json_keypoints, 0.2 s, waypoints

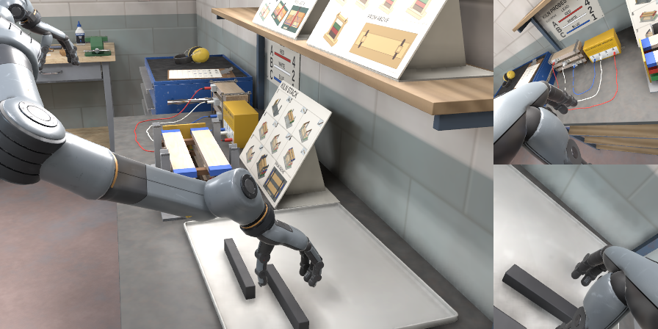R 354 -611 68, 0 0 -100, 85 -52 0, 69, tips 17 3 123, 27 89 125, 6 90 125, -16 90 121. L 481 397 337, 0 0 -100, -100 0 0, 96, tips 17 13 122, 29 -106 123, 6 -107 125, -18 -107 121. Camera -332 -1139 625, 69 63 -36, 67 -74 0
{"right": {"points": [354.2, -611.1, 188.4, 316.1, -587.8, 68.4, 392.4, -634.5, 68.5], "thumb": [17.1, 3.4, 123.4], "index": [27.4, 89.2, 124.8], "middle": [5.6, 89.6, 124.6], "ring": [-16.4, 89.7, 121.0]}, "left": {"points": [480.8, 397.4, 456.8, 422.7, 397.4, 336.8, 538.7, 397.3, 336.8], "thumb": [16.9, 12.7, 121.9], "index": [29.1, -106.0, 123.5], "middle": [5.6, -106.9, 124.6], "ring": [-18.0, -107.0, 121.0]}}

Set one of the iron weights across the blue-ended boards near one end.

{"right": {"points": [353.3, -611.1, 185.8, 320.1, -590.9, 65.8, 386.5, -631.6, 65.8], "thumb": [17.1, 12.4, 123.4], "index": [26.9, 81.2, 124.8], "middle": [5.6, 81.1, 124.6], "ring": [-15.9, 81.7, 121.1]}, "left": {"points": [480.8, 397.3, 456.8, 422.7, 397.2, 336.8, 538.7, 397.3, 336.8]}}
